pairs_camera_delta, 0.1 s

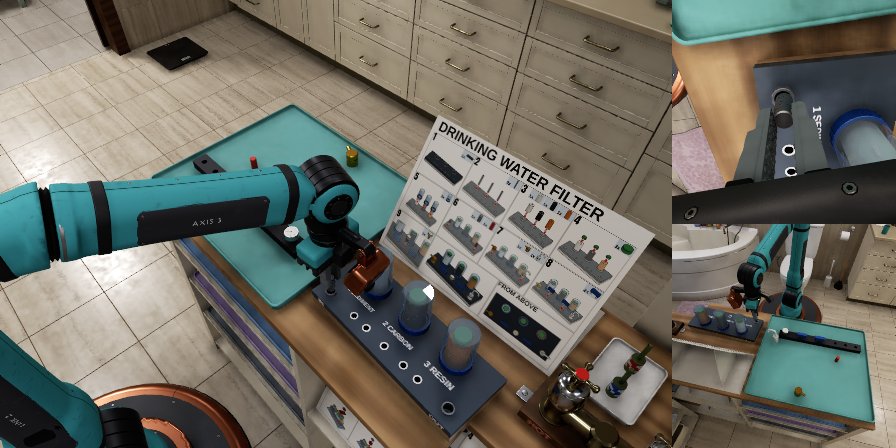R -10 98 932, 3 67 74, 68 -55 48, 15. Camera 844, -3 -67 -74

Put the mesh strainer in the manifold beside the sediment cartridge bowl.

position x=+0 y=+4 z=+2 rotation rx=+0.0 ry=+0.0 rz=+0.1 grip=-14
